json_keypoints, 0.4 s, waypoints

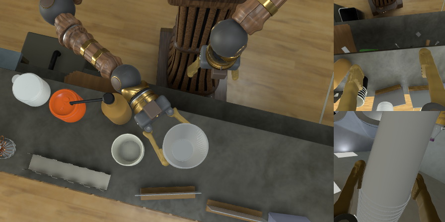R 633 -97 290, 74 68 0, -68 74 -1, 82. L 430 -23 240, 0 0 -100, 0 100 0, 100. Camera 691 -127 1015, -19 -1 -98, -7 100 0
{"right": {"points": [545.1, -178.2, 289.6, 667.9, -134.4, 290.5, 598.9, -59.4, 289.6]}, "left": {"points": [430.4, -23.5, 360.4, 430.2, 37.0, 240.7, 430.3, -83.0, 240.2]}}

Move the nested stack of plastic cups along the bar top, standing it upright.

{"right": {"points": [509.3, -129.5, 166.0, 633.0, -91.1, 167.7, 571.3, -15.8, 167.6]}, "left": {"points": [430.1, -23.1, 360.4, 430.0, 37.3, 240.6, 430.0, -82.7, 240.2]}}
